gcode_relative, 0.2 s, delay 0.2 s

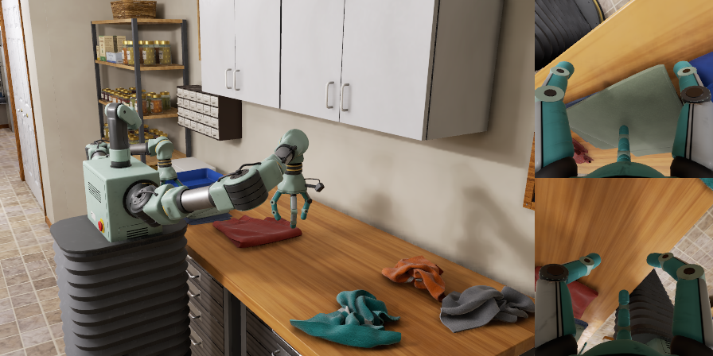R 421 -407 210, 0 0 -100, -100 0 0, 74, tips 0 -45 146, 39 22 146, -39 22 147. L 359 440 45, 0 -15 -99, -1 99 -15, 142, tips 0 82 147, 71 -41 146, -71 -41 146. Base. Camera -453 -1593 765, 53 80 -28, 84 -55 1

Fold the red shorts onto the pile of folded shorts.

T1 G91 G1 X0.0 Y0.0 Z0.0 A0.0 B0.0 C0.0 S73.9
T2 G91 G1 X2.5 Y-4.1 Z-0.6
